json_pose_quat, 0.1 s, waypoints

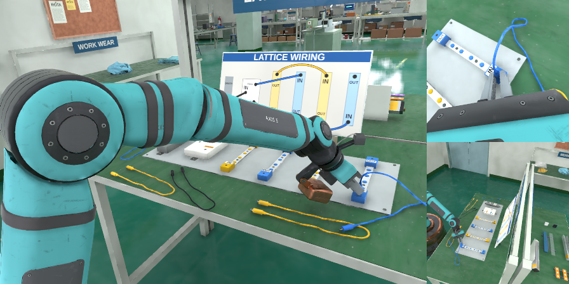R 755 -466 41, 34 -54 -77, -85 -53 0, 11. Camera -28 -393 503, 85 36 -39, 35 -93 -9
{"arm": {"position": [0.755, -0.466, 0.041], "rotation": [0.162, 0.823, -0.457, 0.296], "gripper": 0.011}}

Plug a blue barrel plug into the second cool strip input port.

{"arm": {"position": [0.754, -0.466, 0.025], "rotation": [0.155, 0.828, -0.459, 0.283], "gripper": 0.000}}
